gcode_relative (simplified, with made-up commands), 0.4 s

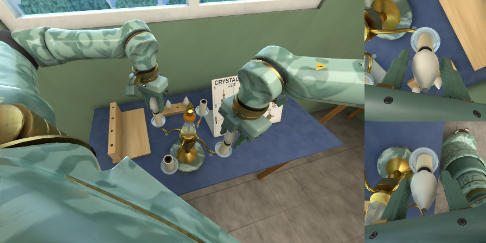R 367 41 284, -1 1 -100, -42 -91 -1, 45. L 340 316 282, 1 -2 -100, -9 100 -2, 45. Base. Head 34 52. Camera 114 43 629, 51 35 -79, 56 -83 0

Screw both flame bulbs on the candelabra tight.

T1 G91 G1 X0.2 Y0.2 Z-0.8 A0.2 B-0.4 C23.8 S5.2
T2 G91 G1 X0.2 Y-0.2 Z-0.3 A-0.1 B0.5 C22.0 S45.2
